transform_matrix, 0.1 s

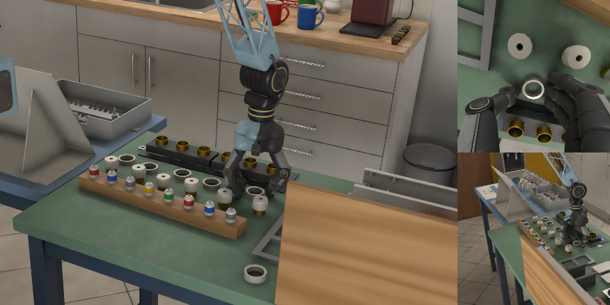R 796 -187 24, 0 0 -100, -35 94 0, 48, tips 0 -37 176, 30 35 178, 0 34 179, -30 34 179. Camera -410 -792 742, 79 45 -43, 51 -86 5
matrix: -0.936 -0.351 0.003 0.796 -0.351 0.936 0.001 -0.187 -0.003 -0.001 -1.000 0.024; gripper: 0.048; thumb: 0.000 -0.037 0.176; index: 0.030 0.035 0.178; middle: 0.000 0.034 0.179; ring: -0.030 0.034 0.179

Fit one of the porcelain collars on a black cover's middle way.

matrix: -0.936 -0.351 0.005 0.796 -0.351 0.936 -0.001 -0.187 -0.004 -0.003 -1.000 0.023; gripper: 0.037; thumb: 0.000 -0.032 0.176; index: 0.030 0.030 0.178; middle: 0.000 0.029 0.178; ring: -0.030 0.029 0.178
